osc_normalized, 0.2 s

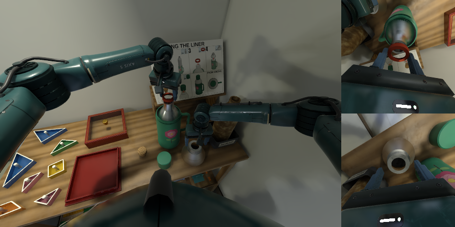R 455 -153 122, 0 -1 -100, 0 100 -1, 84. L 565 -24 336, 23 -12 -97, 45 89 -1, 54. Base. Camera 111 -5 679, 71 -4 -71, -6 -100 0

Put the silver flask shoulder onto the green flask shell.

[0.000, 0.000, 0.000, 0.000, 0.000, 0.000, -0.52, 0.002, -0.005, -0.031, 0.000, 0.000, 0.000, 0.27, 0.000, 0.000, 0.000]
